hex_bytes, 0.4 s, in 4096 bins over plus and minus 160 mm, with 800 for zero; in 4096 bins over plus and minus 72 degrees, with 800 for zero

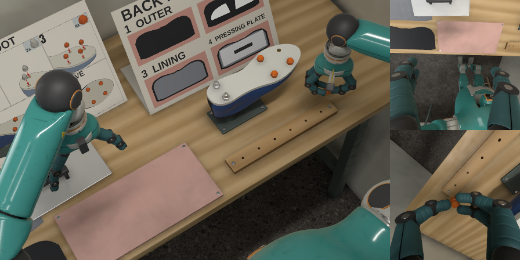R 282 1274 883, 0 100 1, -98 0 20, 7, tips 0 -15 130, 12 9 131, -12 10 131. L -246 1029 560, 0 100 0, 86 0 52, 126, tips 0 75 145, 12 -74 147, -12 -74 147. Base. Camera 1386, -3 85 52, 100 4 0

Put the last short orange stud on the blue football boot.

68C9D250C803802308FFF8008008008008008008007EE7F7800800800800800800000800800800800800800800800800800800800
